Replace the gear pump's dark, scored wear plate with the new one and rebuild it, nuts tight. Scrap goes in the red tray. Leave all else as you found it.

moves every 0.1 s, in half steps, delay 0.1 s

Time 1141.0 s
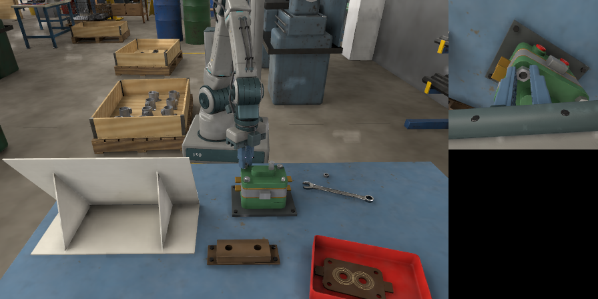C530 R514629452499600500581501559021e506522526

hold
hold
R501502501500474500500
R500502503500428500500
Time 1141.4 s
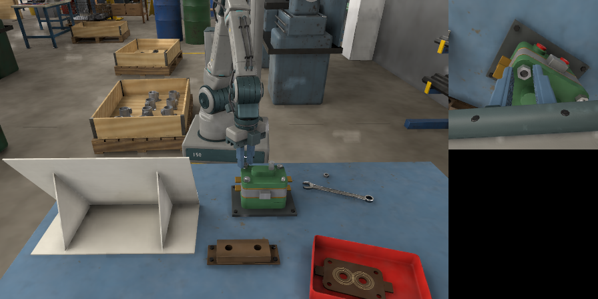C530 R514629452499600500572501569024e505522526

R499500501500394500500
R500500500500380500500
R500500500500378500500
R500500500500378500500
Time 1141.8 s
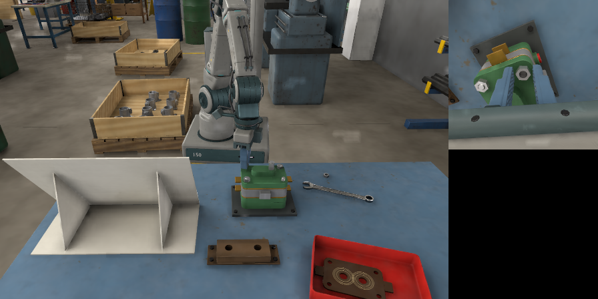C530 R514629453499600499507501600024e503521525

R500500500500380500500
R500502500501380501500
R500502500501378501500
R499500499500378500500
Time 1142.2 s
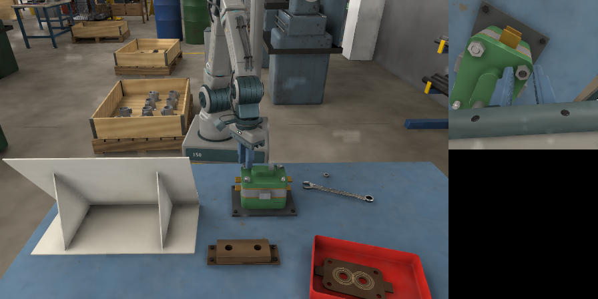C530 R514629453499600500428499569024e501521525

R497500500500380500500
R499500501500380500500
R500502500501378501500
R500500500501378501500
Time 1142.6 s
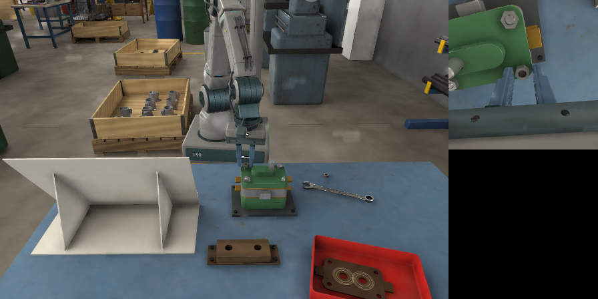C530 R513629452499600500402499478024e499521524

R500500500500378500500
R500500500500380500500
R500500500500380500500
R500500500501378501500
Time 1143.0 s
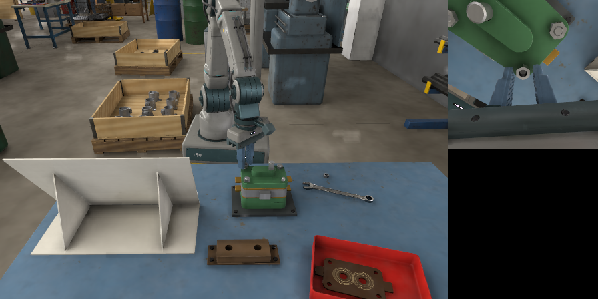C530 R514629452499600500444499417024e497521524

R499500499500378500500
R500500500500380500500
R500502500500380500500
R500502500500378500500
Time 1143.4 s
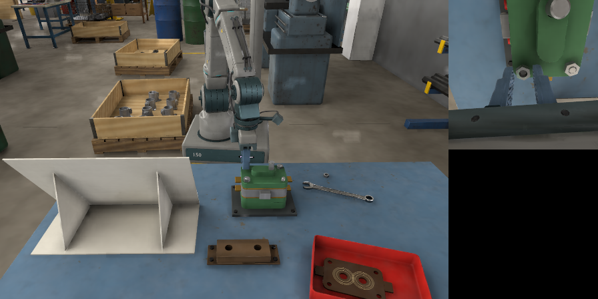C530 R514629452499600499527500404024e495521523

R500500500500378500500
R500500500500378500500
R500500500500406500476
R499500499500452500500
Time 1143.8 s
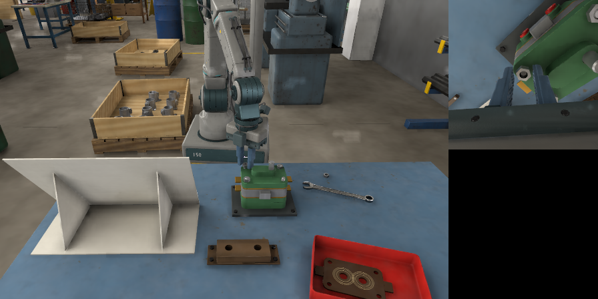C530 R514629452499600500590501457017e493522522

hold
hold
R499500501500526500500
R499500501500572500500
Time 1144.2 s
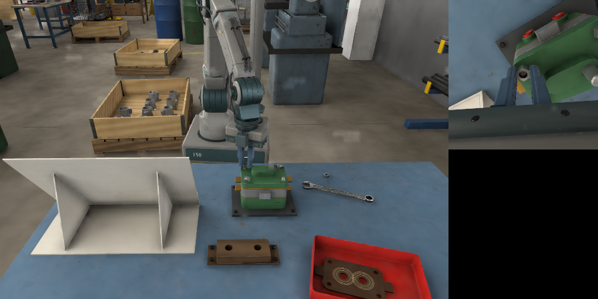C530 R514629452499600499589500454016e493522522

R499500501500608500500
R499500501500620500500e517498505
R499500501500622500500
R499500501500622500500
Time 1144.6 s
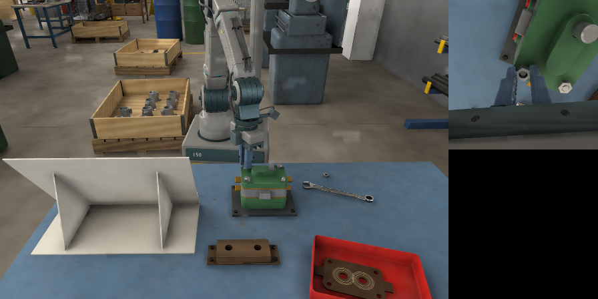C530 R514630452499600499527500404016e496521523

R499500501500622500500
R499500501500620500500
R497500500500620500500
R497500500500622500500
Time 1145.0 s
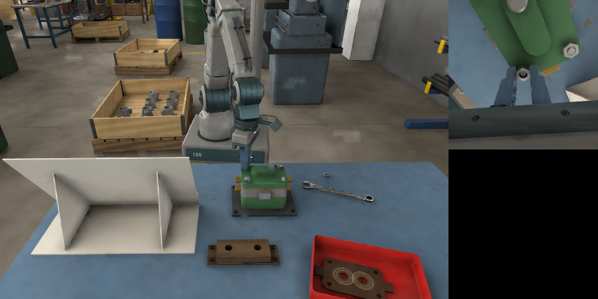C530 R514630452499600500444499417016e498521524

R497500500500622500500
R499500499500622500500
R499500499500622500500
R499500499500622500500
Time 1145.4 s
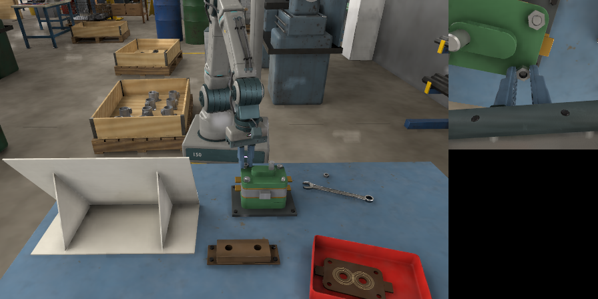C530 R514630452499600500401499490016e499521524

R499500499500620500500
R497500500500620500500
R497500500500622500500
R497500500500622500500
